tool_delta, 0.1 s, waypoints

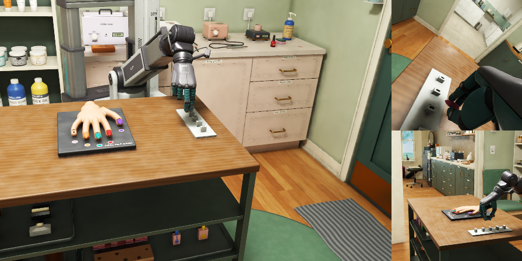R 2 457 1121, 2 100 -1, 13 -1 -99, 8, tips 15 36 122, 24 58 122, 6 59 123, -8 29 64, -17 31 56. Camera 524, 3 44 90, 100 -6 0

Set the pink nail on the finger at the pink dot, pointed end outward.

R393538485499499549492t501509497i499496499m500496498r500500499l500500501
